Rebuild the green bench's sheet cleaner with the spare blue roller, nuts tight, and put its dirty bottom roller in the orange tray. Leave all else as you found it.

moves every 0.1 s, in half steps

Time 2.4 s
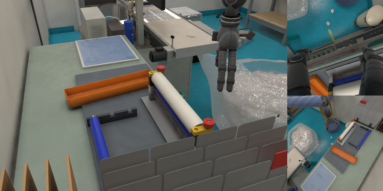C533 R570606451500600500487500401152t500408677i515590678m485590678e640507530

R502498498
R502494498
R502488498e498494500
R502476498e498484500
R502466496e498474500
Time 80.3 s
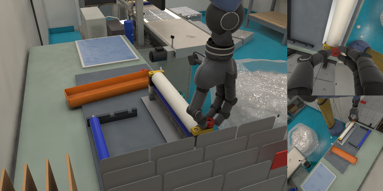C533 R542601378500600500579500561018t500478676i515519678m485518677e545472476

R504496500500400502500e500488496
R504494502500398502500
R504494502502398500500
R504496502502402500500e500490500
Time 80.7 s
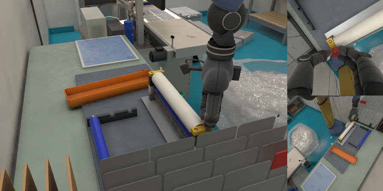C533 R542601378500600501516500599018t500478676i515519677m485518677e544470475

R504496500500400500500
R504494502500402500500
R502494502502404500500e500488500
R502496502502404500500
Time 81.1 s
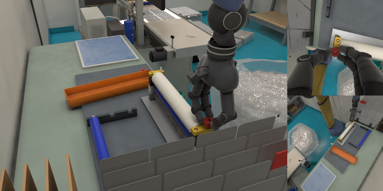C533 R542601378499600500447499585018t500478676i515519677m485518677e544467474

R502494500500404500500e502486500
R502494502500406500500
R502494502500414500500
R502494500502428500500
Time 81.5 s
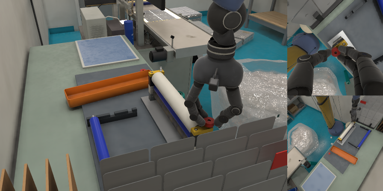C533 R543601378500600500409500541018t500478676i515519677m485518677e544465473

R502496500502454500500e498492496
hold
hold
hold
Rt500511496i500494498m500495499
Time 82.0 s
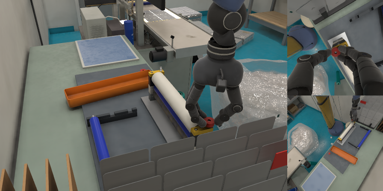C533 R543601378500600501402500522018t500478676i515519677m485518677e544464472

R502496498500504500500t500505498i500497499m500498499
R502496498500508500500t500499500i500501500m500501500
R502496498500514502500t500498500i500502500m500502500
R502496498500530502500t500497500i500503500m500503500
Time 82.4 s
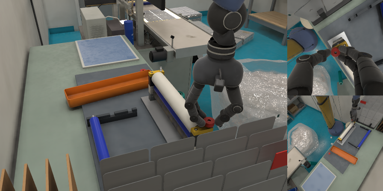C533 R543601378499600501404499529022t500476677i515520678m485520678e544464472

R502498498500550500500t500496500i500504500m500504500
R502498498500572500500e501512508
R502498498500588500500t500499500i500503500m500504500
R504498498500596502500i500503500e501512508
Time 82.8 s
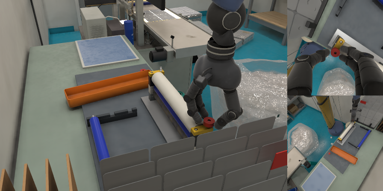C533 R542601378500600501428499569029t500473677i515524678m485523678e544466473

R504498498500598502500
R502496498500598500500
R502498500500596500500m500501500e503514510
R502498500500598502500
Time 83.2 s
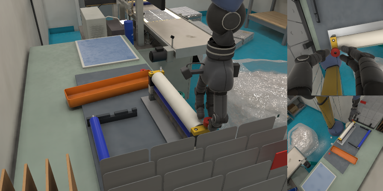C533 R542601378500600501492499600030t500473677i515526678m485525678e544469474

R502496500500598502500
R502496500500598500500e503510512
R500496498500596500500
R502498498500598500500
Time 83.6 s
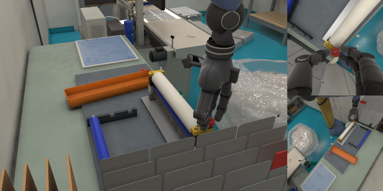C533 R542601378500600500567500575031t500473677i515526678m485526678e545471475

R504498498500598502500e503516510
R502496500500596502500
R502496500500596500500e503508510
R502498500500598500500
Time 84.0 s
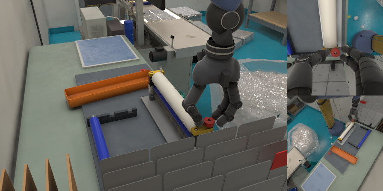C533 R542601379500600500599500512031t500473677i515526678m485526678e545473477

R504498500500598500500
R504498500500598500500e503510508
R504496500500598502500
R502496498500596502500
